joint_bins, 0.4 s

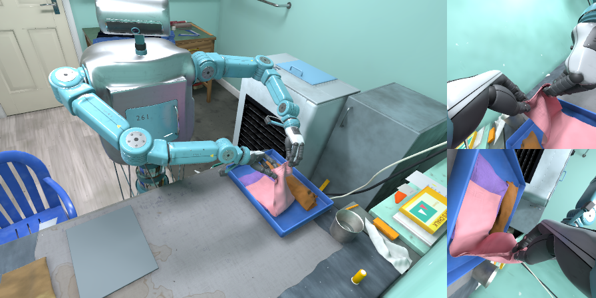R joints 76 -18 -89 56 57 -19 -64, 516 308 162, 78 44 -45, -52 85 -8, 0, tips 12 41 124, 23 48 125, 1 50 127. L joints 1 84 -7 107 104 -14 -17, 517 384 189, 40 -29 -87, -85 25 -47, 0, tips 15 -38 125, 21 -50 125, 4 -48 125. Torso joints 307. Base. Camera 945 -253 814, -62 46 -64, 53 84 9

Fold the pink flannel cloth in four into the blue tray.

129 125 135 120 117 136 147 0 128 128 128 128 128 128 128 128 128 190 102 99 117 65 88 172 0 128 128 128 128 128 128 128 128 128 128 128 128 128
